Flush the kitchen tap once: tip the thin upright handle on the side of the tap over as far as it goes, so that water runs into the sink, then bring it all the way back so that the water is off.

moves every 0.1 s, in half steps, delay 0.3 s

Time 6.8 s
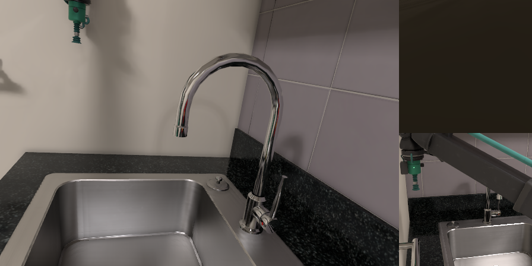C515 R420500426500600500595500530040e411461405

hold
R507502491
R520508475501500497500
R538514454503500497500
R551520436505500496500
R563524422506498493500
R567526416506498493500
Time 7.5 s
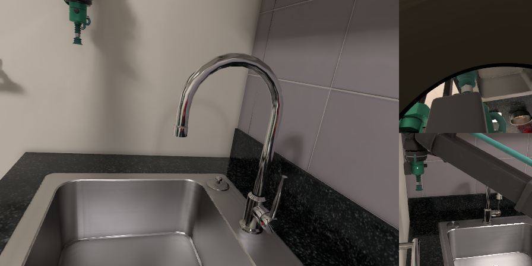C515 R425502420502600501595498530040e414462400

R570526413506500493500
R568526414506500493500
R569528411508498493500
R568528414506498493500
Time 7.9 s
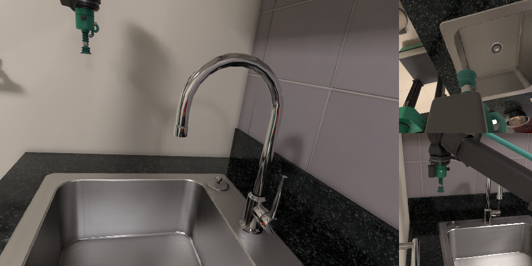C515 R438507405505600505595493531040e424468382

R570528413506500493500
R572526412506500493500
R570526413506500493500
R568526414506500493500
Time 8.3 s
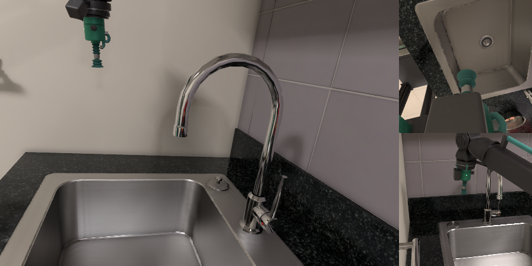C515 R452512387510599510594487531040e434474363

R568528414505500491500
R570528413505498491500
R574528416508498493500
R579528418508500493500
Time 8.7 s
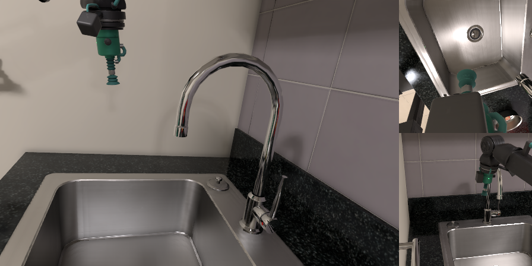C515 R468519367515598515593481531040e444479345

R584528427506500493500
R590530435506500493500
R594530449506498493500
R599532457505498491500
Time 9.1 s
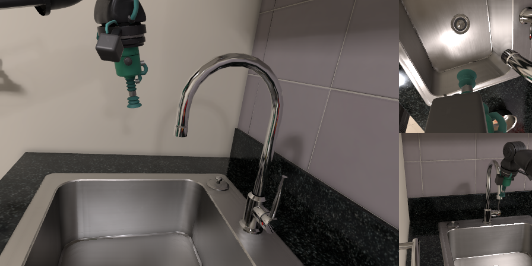C515 R485524351520596520592475530040e456486327

R604532470505500491500
R609532481506500493500
R610532494506500493500
R612532504506500493500
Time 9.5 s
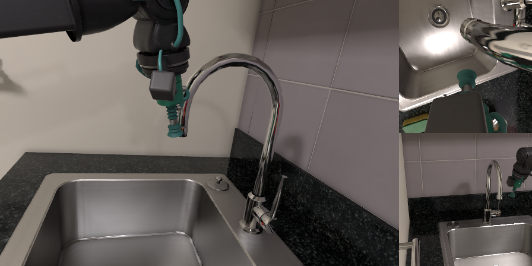C515 R506531343524594524590469530040e472492318

R604528516506500493500
R595524522506498493500
R578518522504500494500
R554514517503500497500
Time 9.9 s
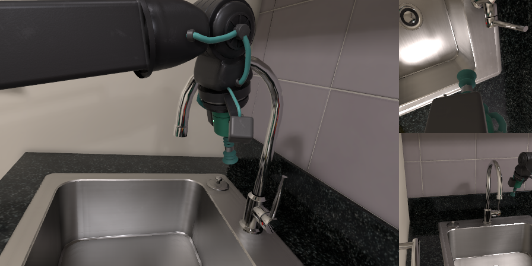C515 R528537344528592528589464529040e491498318

R532508511503500497500
hold
hold
hold
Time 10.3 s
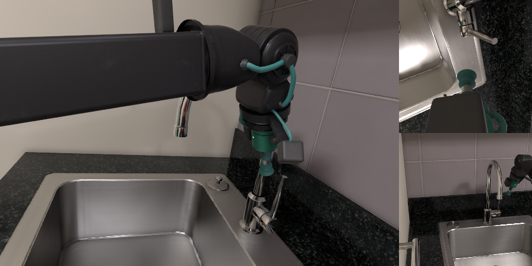C515 R538540347530590530588461528040e502501320

R500500500
R503500503
R516500513
R532498526
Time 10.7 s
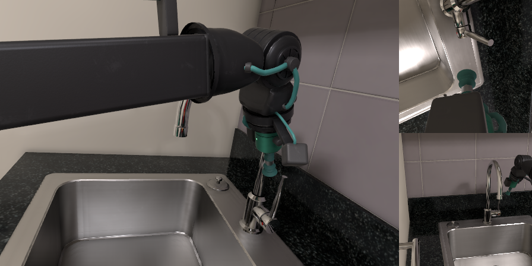C515 R538540347531590531587461528040e502501320

R552494537
R561496544
R558508541
R550524533
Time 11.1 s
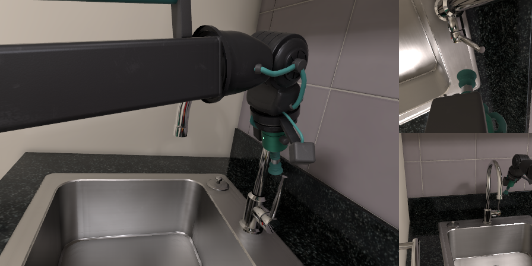C515 R546539353531590531588461528040e508501325

R532536519
R516540507
R497532499
R485520495
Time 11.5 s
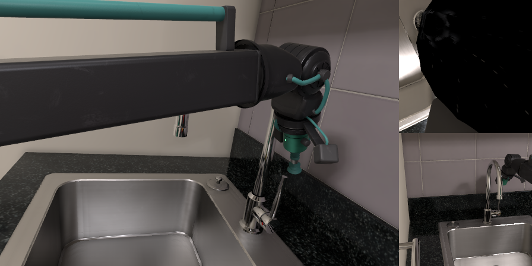C515 R555543359531590531588461528040e519504332

R473510492
R468504489
R461504488
R460506486
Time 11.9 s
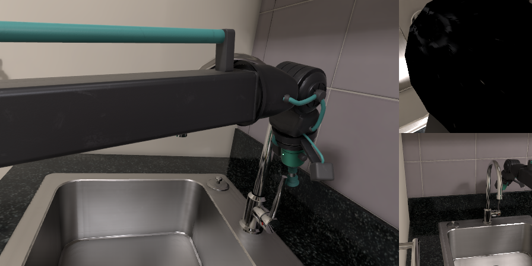C515 R553548358531590531587461528040e516509331

R458510487
R461514488
R461516490
R466518490
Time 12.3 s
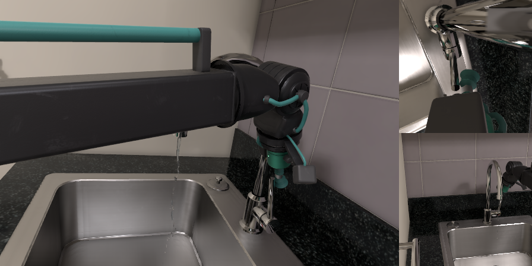C515 R544550355531590531587460528040e509510328

R471516492
R479514496
hold
R490506497
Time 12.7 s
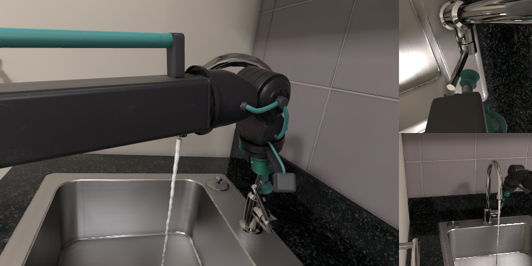C515 R539552354531590531587460528040e503513326

R490504497
hold
hold
hold
